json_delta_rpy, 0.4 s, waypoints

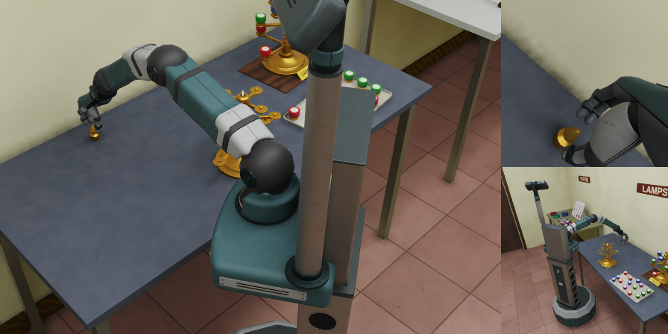R 682 -407 55, 0 0 -100, 82 -57 0, 43, tips 15 18 125, 24 76 126, 6 76 126. Base. Camera -133 994 1240, 17 -73 -66, -97 -22 0

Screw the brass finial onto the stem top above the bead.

{"arm": {"position": {"x": -0.2, "y": 1.1, "z": -28.0}, "grip": 0.45, "thumb": {"thumb_x": 0.1, "thumb_y": -0.4, "thumb_z": 0.0}, "index": {"index_x": 0.0, "index_y": -0.1, "index_z": 0.0}, "middle": {"middle_x": 0.0, "middle_y": -0.1, "middle_z": 0.0}}}
